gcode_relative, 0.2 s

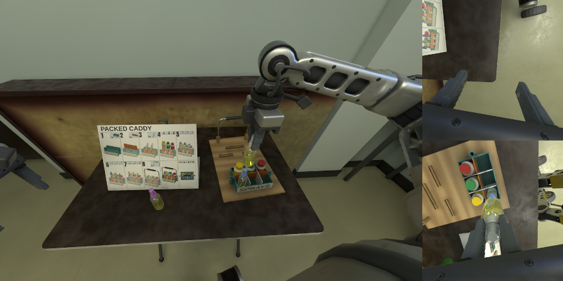R 365 -241 255, 0 0 -100, -98 21 0, 21. L 370 301 241, 0 0 -100, -90 44 0, 75. Base. Head -19 41. Camera 119 -27 527, 71 -25 -66, -33 -95 0

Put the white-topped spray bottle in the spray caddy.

T1 G91 G1 X-3.1 Y-30.4 Z-12.0 A0.0 B0.0 C0.0 S0.0
